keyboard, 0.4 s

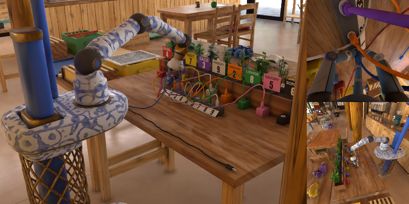R 64 628 1801, -34 94 4, -94 -34 7, 6, tips 0 -13 143, 8 5 145, -7 6 146. Base. Camera 1505, -2 38 93, 100 4 0

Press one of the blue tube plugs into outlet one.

> f3 z33
